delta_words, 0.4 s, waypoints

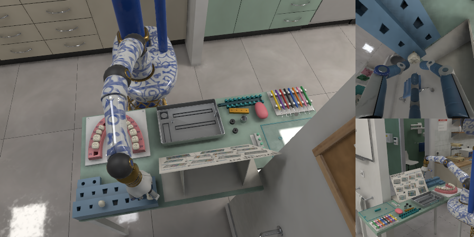R -104 907 200, 24 97 -9, 87 -17 47, 26, tips 0 -21 147, 18 10 147, -18 11 147. Base. Camera 1030, 0 87 50, 100 0 0

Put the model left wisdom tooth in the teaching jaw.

R down 4 near 1 tipaway 0 close 1t500501500i499500500m500500500 B500500500
